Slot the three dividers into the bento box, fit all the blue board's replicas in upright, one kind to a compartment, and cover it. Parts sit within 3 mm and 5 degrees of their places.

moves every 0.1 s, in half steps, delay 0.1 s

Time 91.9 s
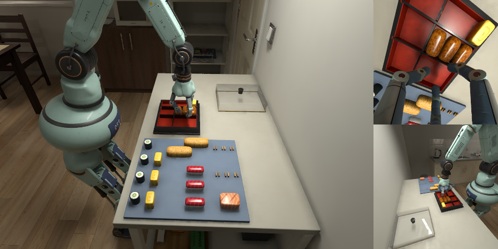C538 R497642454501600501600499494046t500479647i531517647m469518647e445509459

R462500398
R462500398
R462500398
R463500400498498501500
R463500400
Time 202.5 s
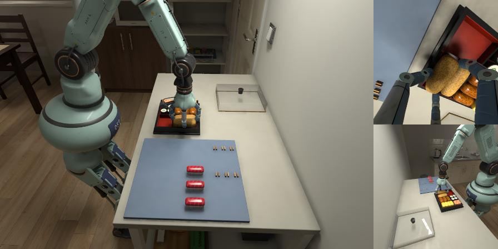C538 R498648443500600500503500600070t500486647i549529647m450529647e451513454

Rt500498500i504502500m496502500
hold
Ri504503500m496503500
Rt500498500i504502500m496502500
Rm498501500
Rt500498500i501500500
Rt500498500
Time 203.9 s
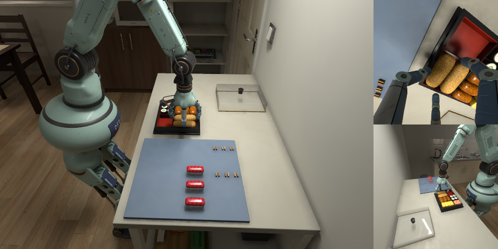C538 R498645443500600500503500600081t500481647i555532647m445532647e449512454

hold
hold
Rt500503500i490493501m510494501
hold
Ri490494501m510494501
Ri491495500m510494500
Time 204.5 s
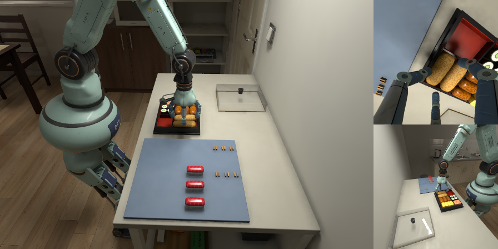C538 R498644443500600500503500600070t500483647i548528648m452528648e448511454

Ri493496499
Ri494497499m506497499
Rm503498499
hold
Ri499499500
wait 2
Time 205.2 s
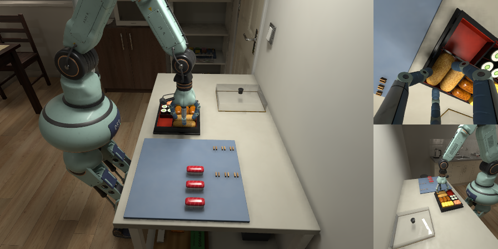C538 R498644443500600500503500600053t500484647i538522647m462522647e448511454

R501492496
R502486491
R504488478
R507496463
R510500444
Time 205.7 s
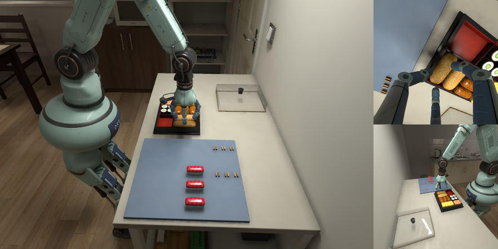C538 R499642441500600500503500600052t500484647i538522647m462522647e447510453

R512500428
R514500415
R516500405
R516500398
R517502396
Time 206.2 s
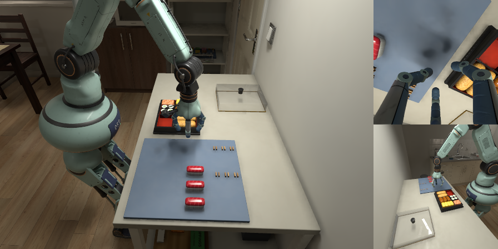C538 R502642417500600501503499600052t500484647i538522647m462522647e450514444

R518502398
R515500403
R513500411
R513500426
R510500439
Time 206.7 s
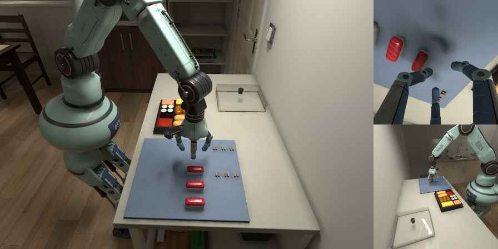C538 R506642391500600501503499600052t500484647i538522647m462521647e453522431

R509502448
R507508465
R504510476
R501506489
hold
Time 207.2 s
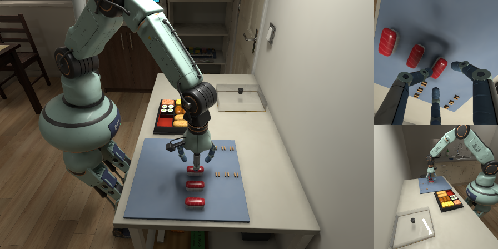C538 R508643380500600500503500600052t500484647i538522647m462521647e455527424

hold
hold
hold
R500510500
R500520500
R498524501
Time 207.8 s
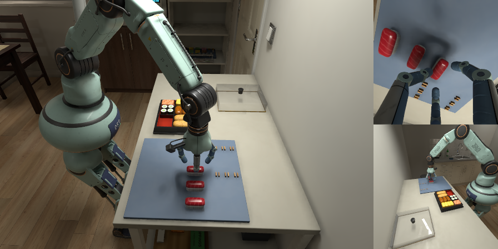C538 R508645380500600500503500600052t500484647i538522647m462521647e455528424

R499524502500502500500
R499522502
R500518500
R500510500
hold
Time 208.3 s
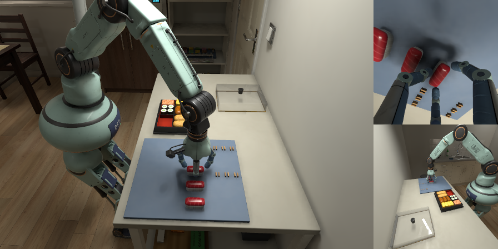C538 R508650381500600500504500600052t500484647i538522647m462521647e457530422

hold
Rt500503500i496498500m503498500
hold
Rt500503500m503498500
Ri496498500m503498500
Rm503498500
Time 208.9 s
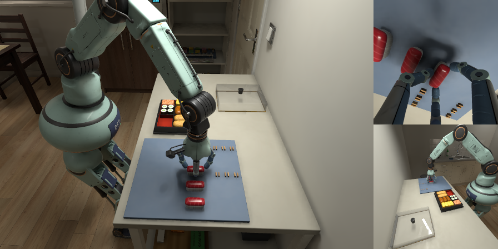C538 R508650381500600500504500600046t500487647i534520647m465520647e457530422

Rt500502499i496497499m504499500
Rt500503498
Rt500504497
Rm504498499
hold
Rt500503500i496499499m503497499
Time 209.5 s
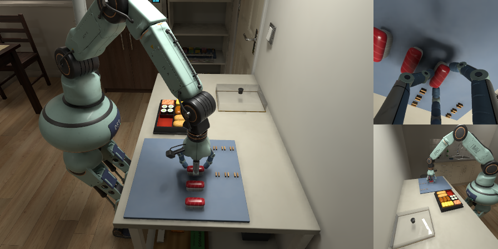C538 R508650381500600500504500600044t500488646i534519647m466520647e457530422

hold
R500498500
R500486500
R500472500
R500462500
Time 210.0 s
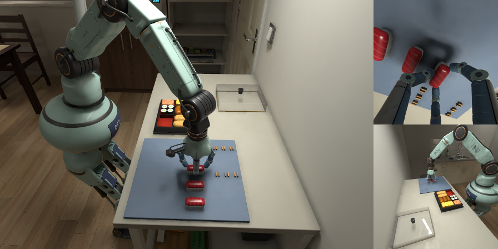C538 R508648381500600500504500600044t500489647i534520647m466520647e457530423

R499458502
R493464514
R490472525
R485484537
R480494547
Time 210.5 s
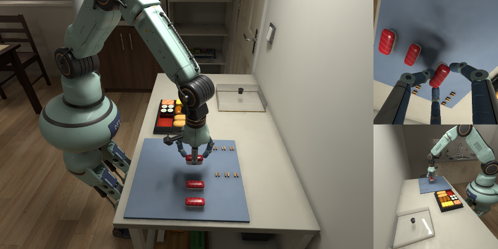C538 R506639385500600500504500600044t500489647i534520647m466519647e453524427

R475498561
R468500575501502502500
R463500587
R460500596
R460498598500502500500
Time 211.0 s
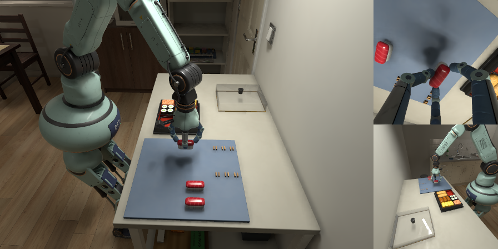C538 R498639404500600500505500600044t500489647i534520647m466519647e448515436

R459498600
R459500600
R458500598502502501500
R460500598
R462500595
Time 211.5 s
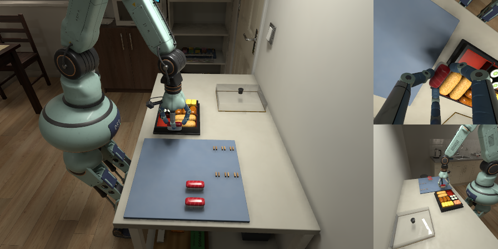C538 R487639431500600499507501600044t500489647i534520647m466519647e440507450

R464500582
R469500570
R475500561502502499500
R480500549
R487504535
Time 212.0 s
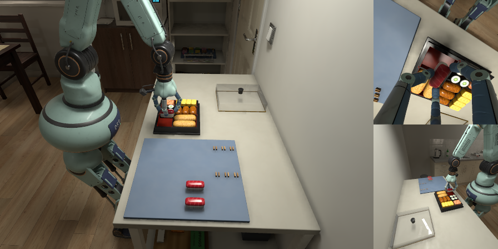C538 R479639452500600500508500600044t500489647i534520647m466519647e434503458

R491508521
R494506510
R499502504
hold
hold
hold
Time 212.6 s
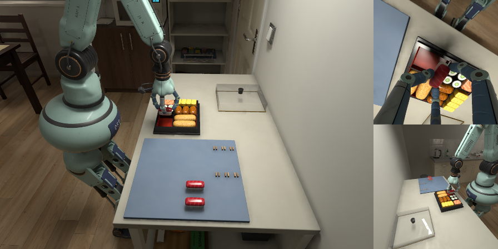C538 R477640456500600500508500600044t500489647i534520647m466519647e433502460

R502504499504498499500
R504510501508498500500
R504514499
R502514499
R498514501
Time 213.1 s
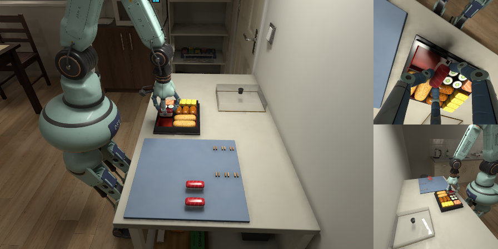C538 R478642456500600504507496600044t500489647i534520647m466519647e436503459

R498514501
R501514502499500498500
R501514502
R499514502
R501512502
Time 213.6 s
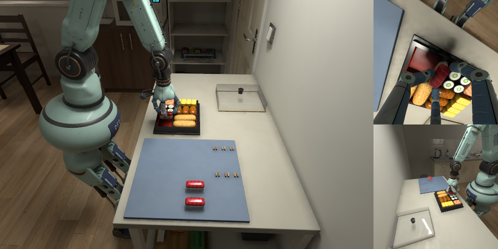C538 R478646456501600504507496600044t500489647i534520647m466519647e439505459

R501508502
R501504502
R500502500
hold
hold
hold
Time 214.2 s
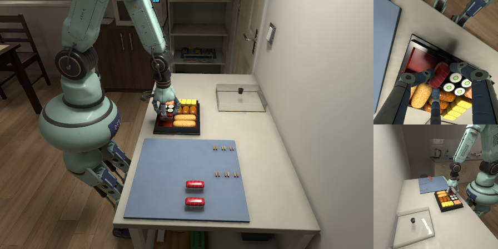C538 R478648456501600504507496600044t500489647i534520647m466519647e441506459

Rt500498499i504502500m497502500
Rm496502500
Ri504502501
Rt500497500i504502500m497502500
Rt500497501i502501500
Rt500496501i502501499m499501500
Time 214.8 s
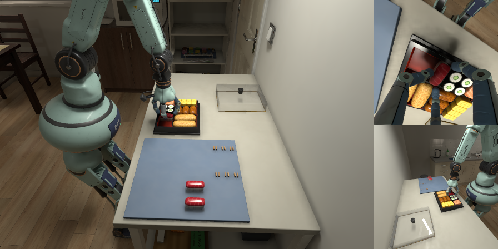C538 R478648456501600504507496600052t500486646i538522647m462521647e441506459

Ri501500500
Rt500499500
Ri500499500
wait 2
R500486500
R501472498
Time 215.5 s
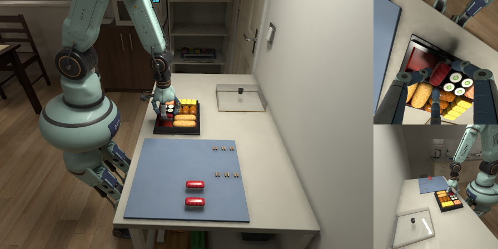C538 R478648456501600504507496600056t500483647i539523647m461522647e441506459

R503470487
R507478473
R515488457
R520496443
R525500425498498501500
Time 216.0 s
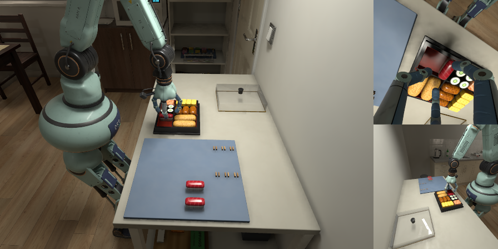C538 R480642449501600504507496600056t500483647i539523647m461522647e436504457

R530500411
R532502402
R533502400498500501500
R535500399
R534500397496498501500
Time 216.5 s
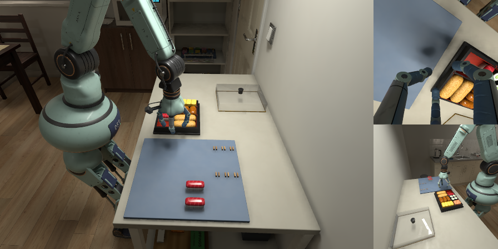C538 R488642424500600503506497600056t500483647i539522647m461522647e442508447

R534500396
R534500397
R532500398498500499500
R534500397
R534500397496498499500
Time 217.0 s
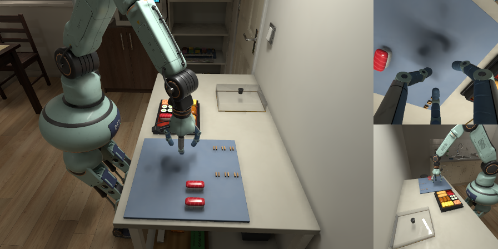C538 R497642396500600502505498600056t500483647i539522647m461522647e448516434

R533502402
R528502414
R525500425
R522500436
R517502450
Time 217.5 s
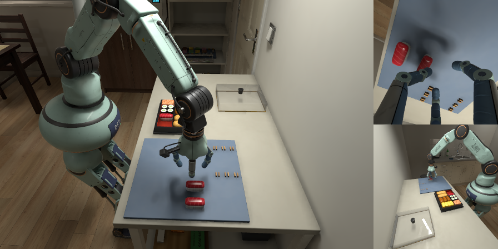C538 R505642372500600501504499600056t500483647i539522647m461522647e453528421

R511506464
R506510478498500501500
R503506489
R501502498
hold
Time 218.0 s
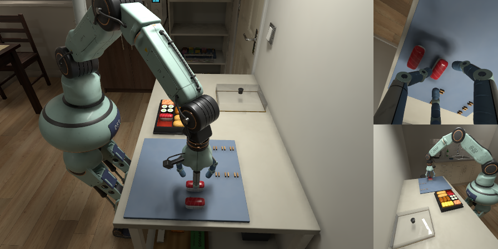C538 R507643364500600500504500600056t500483647i539522647m461522647e455534416

hold
hold
R501510502
R501518502
R500524500
R500524500
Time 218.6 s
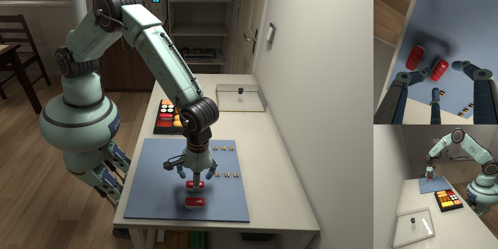C538 R507646365500600500504500600056t500483647i539522647m461522647e456534415

R500522500
R500516500
R500510500
hold
hold
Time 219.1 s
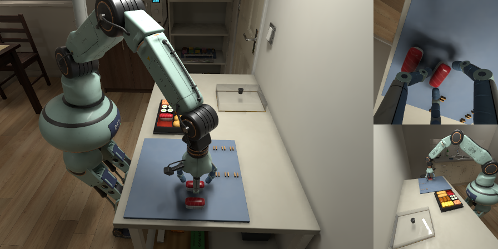C538 R507650365500600500504500600056t500483647i539522647m461522647e457537414

hold
Rt500502500i496498500m504498500
hold
Rt500502500
Rt500502500i497498500m503498500
Rt500503500i497498500m503498500
Rt500503500i497498500m503498500
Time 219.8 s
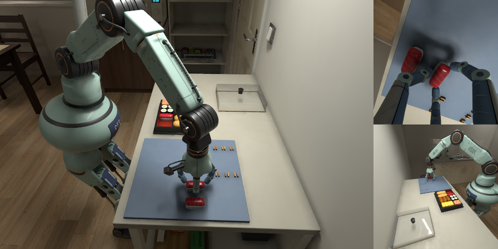C538 R507650365500600500504500600048t500486647i535520647m465520647e457537414

Ri497498500m504498500
Rt500503499i496498499m504498499
Rt500504499m504498499
Rm505498499
Rt500504499
Rt500504498
R500498500i496498500
